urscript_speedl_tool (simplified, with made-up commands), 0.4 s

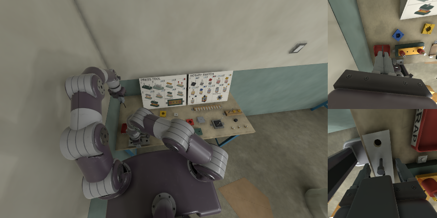R -198 870 281, 0 100 0, -13 0 99, 74. L -298 612 493, 0 100 1, 98 0 -17, 4. Camera 890, 0 82 57, 100 0 0

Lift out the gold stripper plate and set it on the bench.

right: speedl(in_tool([-0.003, 0.002, -0.206, 0.01, 0.00, 0.00]), a=5)
right: rq_move(52)
left: speedl(in_tool([0.000, 0.000, 0.000, 0.00, 0.00, 0.00]), a=5)
left: rq_move(255)
